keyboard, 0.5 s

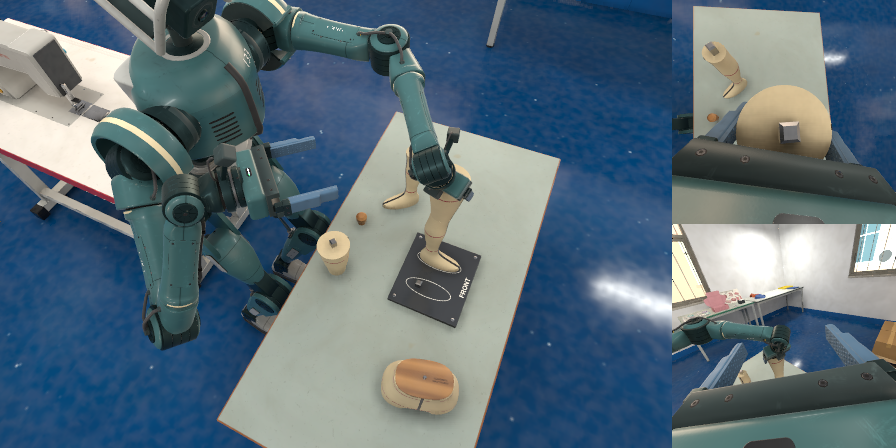R -60 527 444, 95 7 31, 32 -10 -94, 110. L 212 816 618, 35 84 41, 75 0 -66, 90. Base. Camera 1175, -5 84 54, 100 6 0

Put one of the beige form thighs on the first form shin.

L> r2 z20
